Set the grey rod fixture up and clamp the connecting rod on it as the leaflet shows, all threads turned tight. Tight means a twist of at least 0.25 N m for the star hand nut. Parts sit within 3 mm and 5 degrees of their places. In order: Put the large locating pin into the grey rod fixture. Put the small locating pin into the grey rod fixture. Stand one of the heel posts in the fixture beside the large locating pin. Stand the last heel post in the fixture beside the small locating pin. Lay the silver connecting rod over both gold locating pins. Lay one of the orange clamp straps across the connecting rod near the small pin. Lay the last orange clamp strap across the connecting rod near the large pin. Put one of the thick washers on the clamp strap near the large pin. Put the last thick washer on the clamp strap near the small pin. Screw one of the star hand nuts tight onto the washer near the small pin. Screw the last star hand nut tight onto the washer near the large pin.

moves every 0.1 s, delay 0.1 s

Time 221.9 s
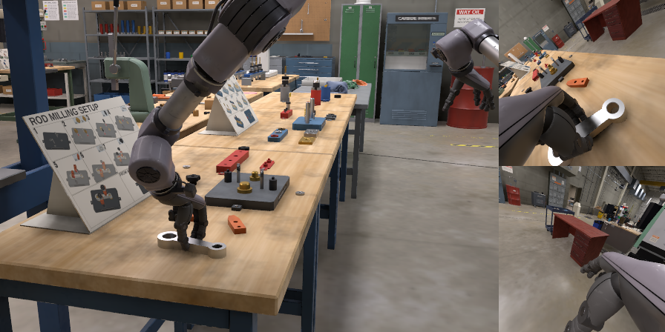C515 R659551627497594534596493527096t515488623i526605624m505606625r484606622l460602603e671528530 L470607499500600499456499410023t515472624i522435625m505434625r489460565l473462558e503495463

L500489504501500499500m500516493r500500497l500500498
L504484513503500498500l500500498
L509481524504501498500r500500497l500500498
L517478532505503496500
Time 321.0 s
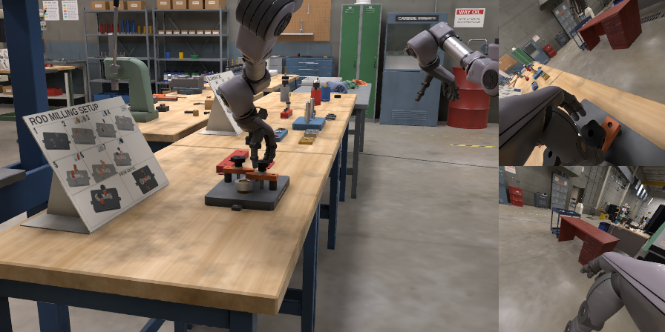C515 R658551688497594534596494527096t515488623i526605624m505606625r484606622l460602603e671528592 L509585592500600500444500417061t523495624i524419625m505419625r489460566l473463559e509490511

L525500509t497491500
L529500496t503488501
L522501480t510487501
L511503469t516493502
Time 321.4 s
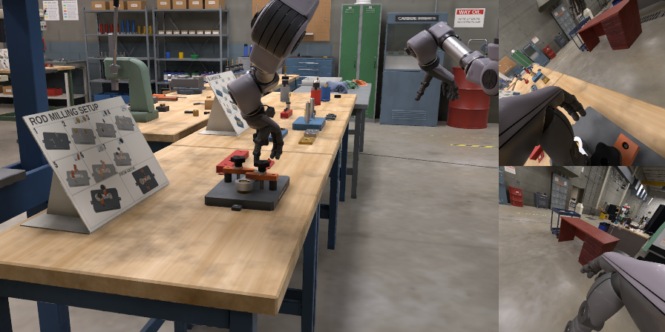C515 R658551689497594534596493527096t515488623i526605624m505606625r484606622l460602603e671528592 L515585601499600501443500418057t501491623i524419625m505419625r489460566l473463559e517499512

L493504468t515505502
L478503477499499500500t508513502
L471502495t500518502
L473502512t497519501
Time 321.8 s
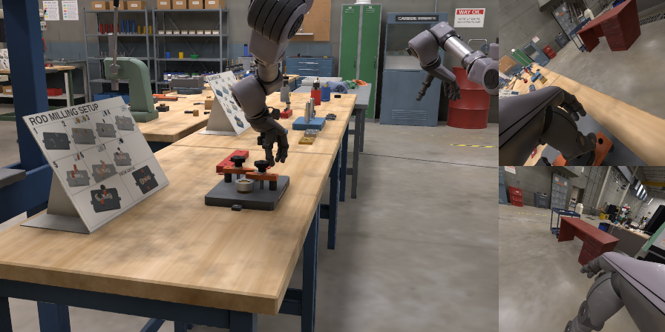C515 R659551689497594534596493527096t515488623i526605624m505606625r484606622l460602603e671528592 L516585590500600500444500417040t525474623i524419625m505419625r489460566l473463559e512489507

L485500525t494511500
L501500528t494502500
L516500521t494495500
L527500512t494489500
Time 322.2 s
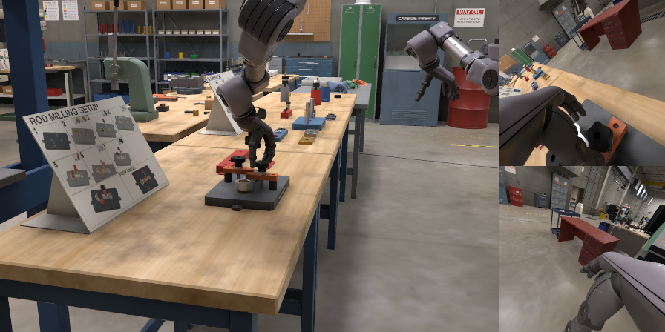C515 R658551689497594534596493527096t515488623i526605624m505606625r484606622l460602603e671528592 L508586595500600500444500417066t521500624i524419625m505419625r489460566l473463559e511494513

L531500499t500485500
L529501485t508485501
L517502467t514491501
L498503459t510501501
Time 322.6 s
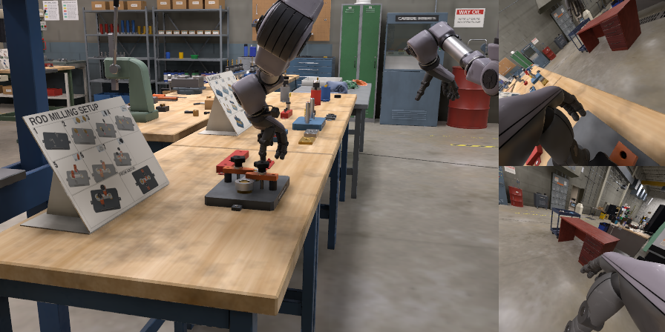C515 R658551689497594534596493527096t515488623i526605624m505606625r484606622l460602603e671528592 L517585601500600501442501418052t503486623i524419625m505419625r489460566l473463559e520499511

L475502472t506506501
L463500491t501506501m500501500
L472499500t498505500
Lt496503500
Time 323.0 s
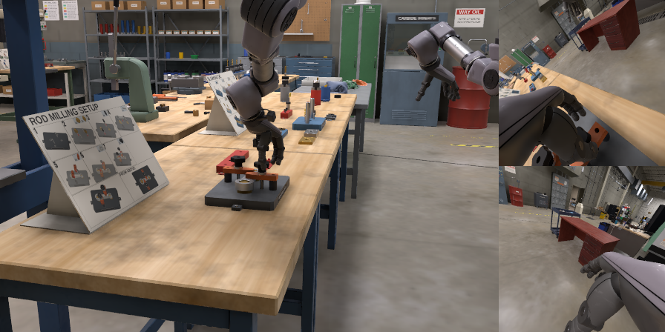C515 R659551689497594534596493527096t515488623i526605624m505606625r484606622l460602603e671528592 L514586588500600500444500417050t518483624i524419625m505419625r489460566l473463559e509486508

hold
hold
hold
hold
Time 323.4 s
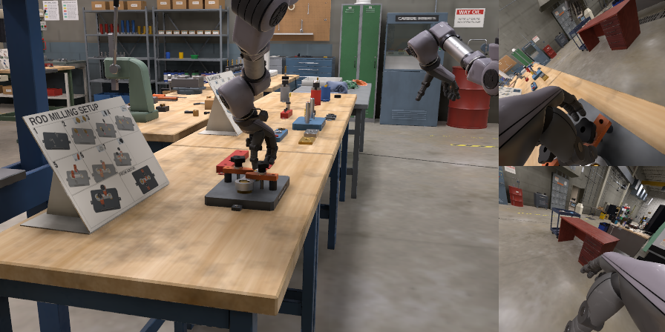C515 R659551689497594534596493527096t515488623i526605624m505606625r484606622l460602603e671528592 L509586588500600500444500417053t515487624i524419625m505419625r489460566l473463559e506485509

hold
hold
L499496501500495500500
L499492502500489500500
L499492501500480500500
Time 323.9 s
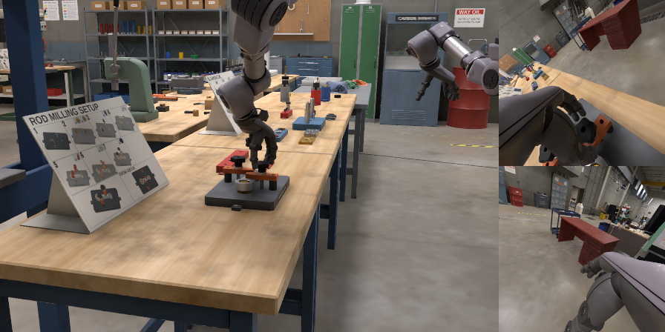C515 R659551689497594534596493527096t515488623i526605624m505606625r484606622l460602603e671528592 L509585588500600500446500416053t515487624i524419625m505419625r489460566l473463559e506484509

L500495500500471500500
L501497500500465500500
L501499500501460501500
L501500500501459501500
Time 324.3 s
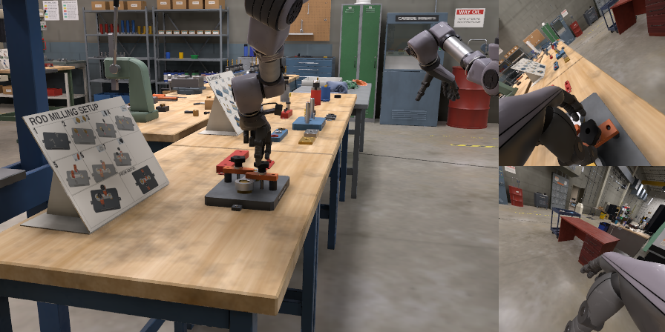C515 R658551689497594534596494527096t515488623i526605624m505606625r484606622l460602603e671528592 L509582588501600499484499401053t515488624i524419625m505419625r489460566l473463559e516486501

L501501499500458501500
L500501500500457501500
L500500501501458501500
L500500501500457501500
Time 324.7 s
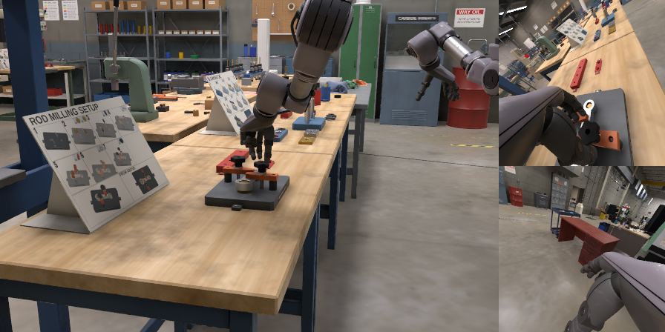C515 R659551689497594534596493527096t515488623i526605624m505606625r484606622l460602603e671528592 L509582588501600499545499411053t515487624i524419625m505419625r489460566l473463559e539497497

L500501500500457501500
L500502500500460501500
L500504500500463501500
L500506500499470500500
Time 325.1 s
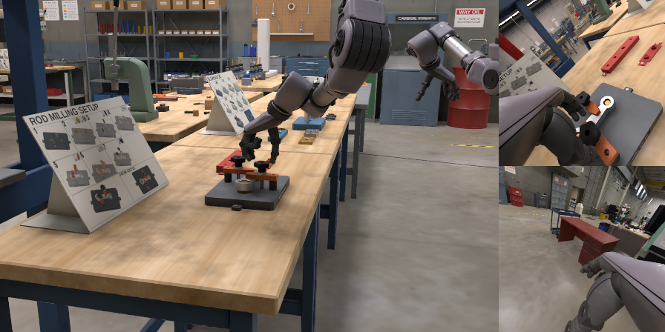C515 R659551689497594534596493527096t515488623i526605624m505606625r484606622l460602603e671528592 L509582588500600500585500448053t515487624i524419625m505419625r489460566l473463559e558507504

L501506500499478500500
L500506500499485500500
L501507500499491500500t500498500i500501500m500501500
Lt500495500i500505500m500505500
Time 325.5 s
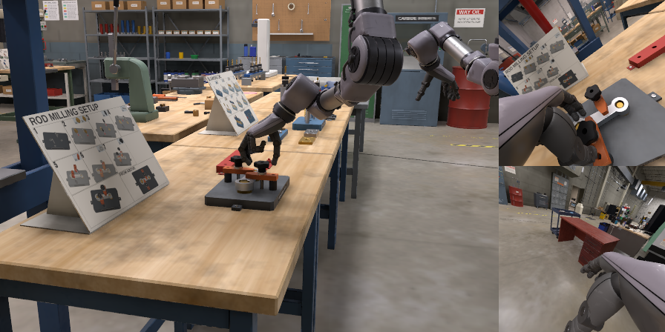C515 R659551689497594534596493527096t515488623i526605624m505606625r484606622l460602603e671528592 L509585588500600500599500489053t515487624i524419625m505419625r489460566l473463559e565514513

L500502500500499500500t500495500
Lt500495500i500505500m500505500
Lt500496500i500504500m500505500
Lt500501500i500504500
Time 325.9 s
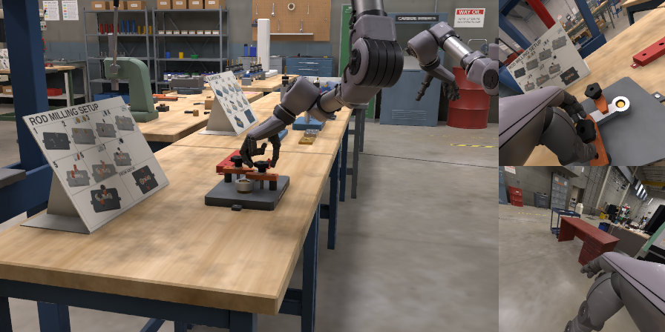C515 R659551689497594534596493527096t515488623i526605624m505606625r484606622l460602603e671528592 L509586588500600500600500492045t515483624i523424625m505424625r489460566l473463559e566515515

Li500504500m500505500
Lt500499500i500499500m500501500
Lt501485498i500505499m500506498r500500499l500500499
Lt502470493i499512498m500512496r500500497l500500497
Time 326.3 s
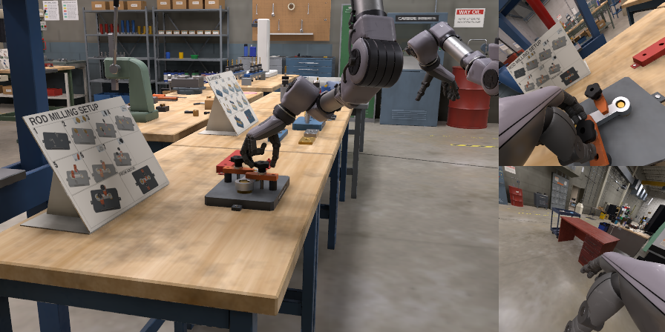C515 R658551689497594534596493527096t515488623i526605624m505606625r484606622l460602603e671528592 L509586588500600500600500492042t515484624i523427625m505427625r489460566l473463559e566515515

L500500500500501500500t504460486i498519495m500519493
L500500500500509500500r500500497
L500499500500520500500t504461486i498520494m500521492r500500497l500500498
L500499499500530500500l500500498
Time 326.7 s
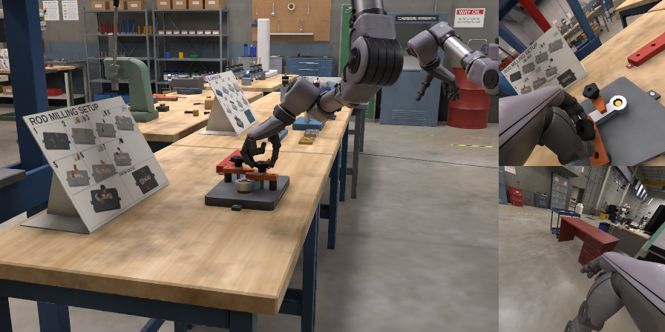C515 R659551689497594534596493527096t515488623i526605624m505606625r484606622l460602603e671528592 L509586588500600500598500483037t515480624i523428625m505428625r489460562l473463557e565514513

L500500499500538500500r500500497l500500498
L500500499500541500500r500499497l500500498
L500500499500542500500
L500500499500542500500r500499498l500499498
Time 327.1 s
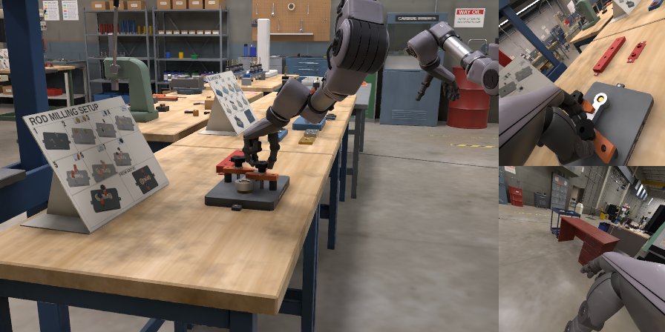C515 R659551689497594534596493527096t515488623i526605624m505606625r484606622l460602603e671528592 L509586588500600499574500433037t515480624i523429625m505428625r489460559l473463554e555506503

L500500499500542500500
L499500499500541499500
L499500499500542499500r500499499l500499499
L499500499500542500500
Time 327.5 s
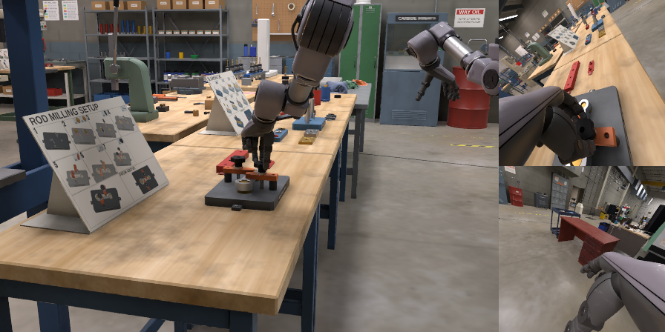C515 R659551689497594534596493527096t515488623i526605624m505606625r484606622l460602603e671528592 L509586588500600499521499402037t516480624i523428625m505428625r488459557l473462552e537497499

L500500499500542500500
L500501499500542499500
L499501499499542499500t499462486r500499499l500499499
L499500499499543499500
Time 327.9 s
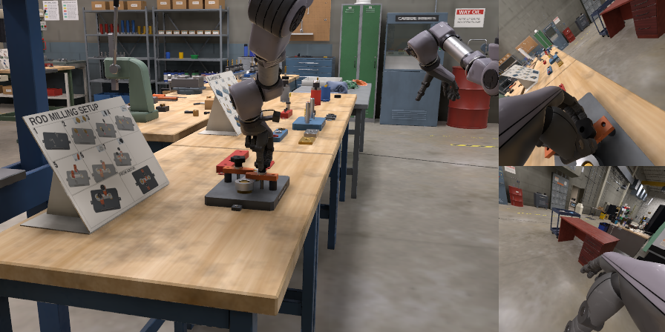C515 R658551689497594534596493527096t515488623i526605624m505606625r484606622l460602603e671528592 L509586588499600500460500408035t520479624i523429625m505429625r488458556l472461552e514488504

L500500499500542499500t495463486
L499499499500537499500
L498499500500529499500
L498500500500519499500t492464486
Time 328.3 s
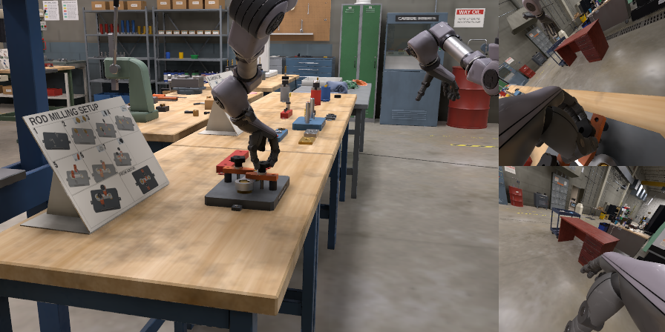C515 R659551689497594534596493527096t515488623i526605624m505606625r484606622l460602603e671528592 L510586588500600500418500442034t522478624i523429625m505428625r488457556l472460551e505488513

hold
Lt489464486
hold
Lt488464486
hold
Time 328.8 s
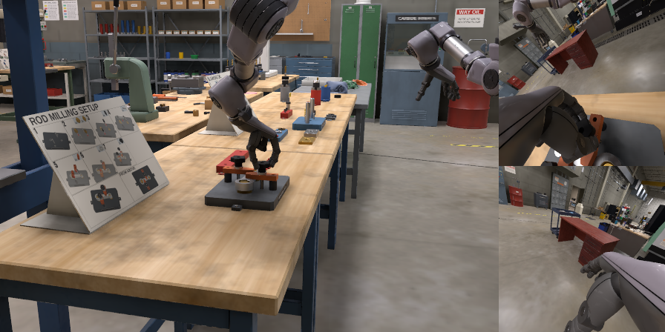C515 R659551689497594534596493527096t515488623i526605624m505606625r484606622l460602603e671528592 L510586587501600500413501450034t523478624i523429625m505428625r488457556l472460551e505490516

Lt491470490i499515496m500517494
L498499501500503501500t495489498i500506499m500507498
Lt501500500i500499500m500501500
Lt500501500m500499500
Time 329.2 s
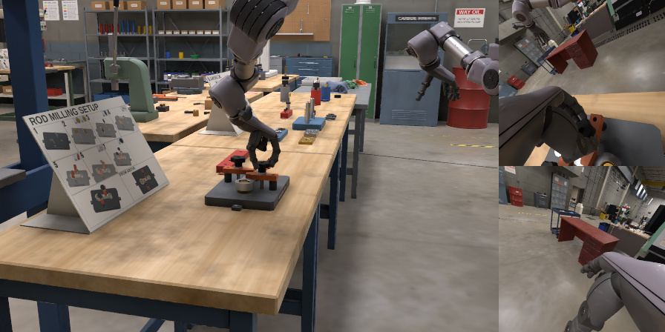C515 R659551689497594534596493527096t515488623i526605624m505606625r484606622l460602603e671528592 L510586588500600500413500450036t524478624i523428625m505428625r488457556l472460551e505490516

hold
Lt499500500i500501500
Lt499502500i500499500m500498500
Lt496507500i501494500m500494500r500501502l500501502
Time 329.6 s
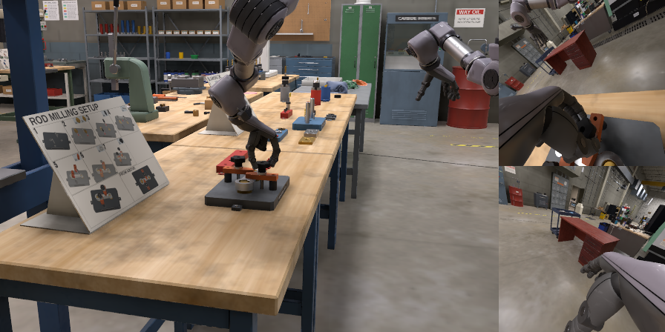C515 R659551689497594534596493527096t515488623i526605624m505606625r484606622l460602603e671528592 L509586588500600500412500452040t524480624i523426625m505426626r488457556l472460551e505491516

Lt493510500i501491500m500491499r500502506l500501504
Lt493506500m500494499r500503507l500501504
Lt495502500i500498500m500498500r500502506l500501505
Lm500501500r500501505l500501504
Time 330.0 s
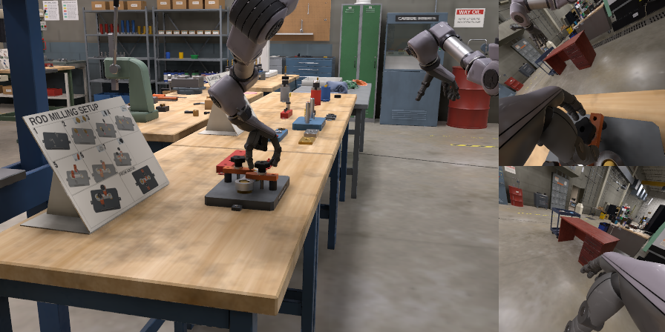C515 R659551689497594534596493527096t515488623i526605624m505606625r484606622l460602603e671528592 L509586588500600500412500452056t517488624i524417625m505418625r489460562l473461555e505491516

Li500502500l500501504
Lt499499500m500501500
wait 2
L500499500
L500495500
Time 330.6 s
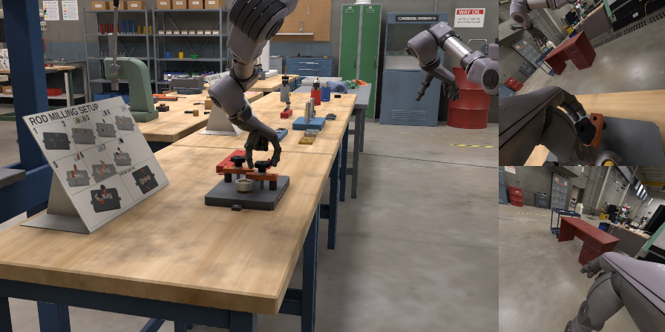C515 R659551689497594534596493527096t515488623i526605624m505606625r484606622l460602603e671528592 L509586588500600500412500452053t515487624i524419625m505419625r489460566l473462559e505491516

L500491500
L499483501
L496475503500499500500t500501500i500499500m500498500
L489469511500495500500t500505500i500495500m500495500
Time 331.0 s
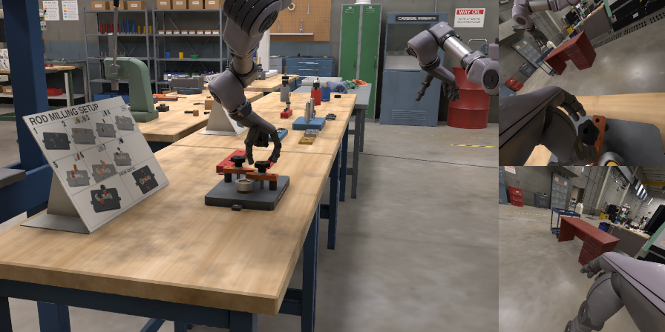C515 R659551689497594534596493527096t515488623i526605624m505606625r484606622l460602603e671528592 L509582588500600500412500452053t515487624i524419625m505419625r489460566l473462559e501485516

L481468520500491499500t500508500i501492500m500492500
L475472526500489499500t500511500i501490500m500490500
L472477528500488500500t500509500i501491500m500491500
L473482527500490500500t500506500
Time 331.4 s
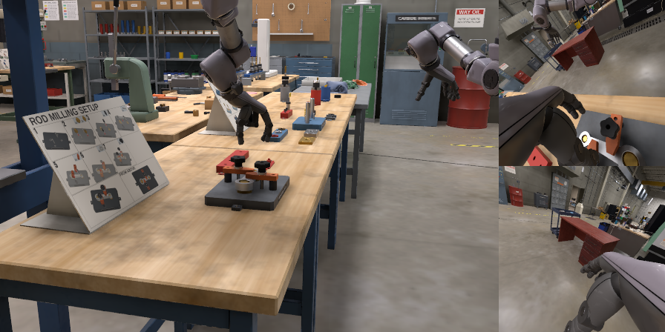C515 R658551689497594534596493527096t515488623i526605624m505606625r484606622l460602603e671528592 L501569595500600500418500442068t515495624i524411625m505411625r489460566l473462559e485465525

L477487523500493500500
L482491518501495500500
L487494513501497500500
L491497509
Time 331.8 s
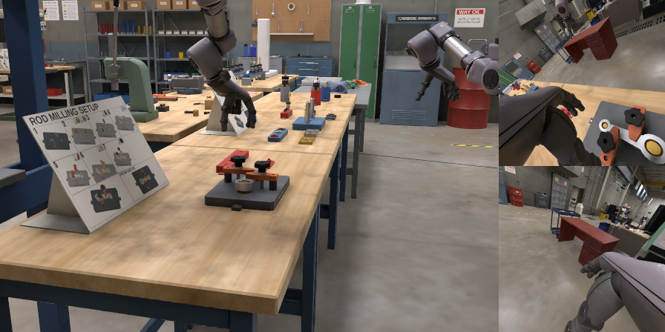C515 R659551689497594534596493527096t515488623i526605624m505606625r484606622l460602603e671528592 L491562605500600500426500433080t515501624i525406625m505406625r489460566l473462559e482462530

L495498505
L498499502
hold
hold
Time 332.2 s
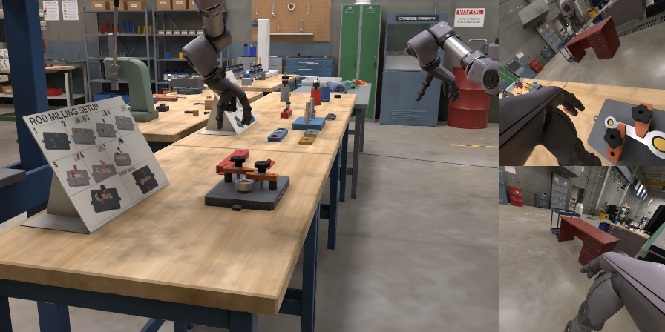C515 R658551689497594534596493527096t515488623i526605624m505606625r484606622l460602603e671528592 L488561608500600500426500432080t515501624i525406625m505406625r489460566l473462559e483464530

hold
hold
hold
hold
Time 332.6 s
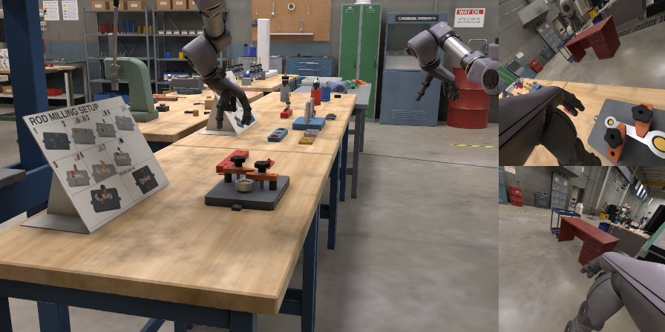C515 R659551689497594534596493527096t515488623i526605624m505606625r484606622l460602603e671528592 L488561608500600500426500432080t515501624i525406625m505406625r489460566l473462559e483464530

hold
hold
hold
hold
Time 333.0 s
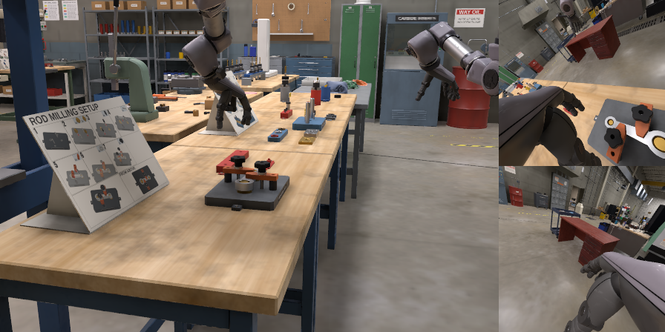C515 R659551689497594534596493527096t515488623i526605624m505606625r484606622l460602603e671528592 L488561608500600500426500432080t515501624i525406625m505406625r489460566l473462559e483464530

done
